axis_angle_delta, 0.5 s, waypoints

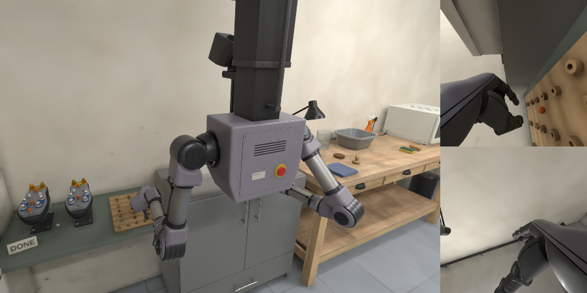R 237 -423 385, 2 -73 68, 82 40 41, 96, tips 15 -12 123, 26 105 124, 5 106 125, -16 106 122, -40 102 103. L 550 298 80, 78 30 -55, -46 87 -19, 10, tips 15 -28 124, 22 -64 125, 5 -43 74, -11 -40 66, -27 -38 60. Base. Camera -663 490 813, 83 -45 -34, -47 -88 3

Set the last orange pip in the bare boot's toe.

right position: 0.0 0.0 0.0
left position: 1.0 0.3 -5.6; rotation: 0.00 -0.01 1.00 2.1; gripper: 1.1; thumb: 0.0 0.1 0.0; index: 0.0 -0.1 -0.1; middle: 0.0 0.0 0.0; ring: 0.0 0.0 0.0; little: 0.0 0.0 0.0
base: 0.0 0.0 0.0
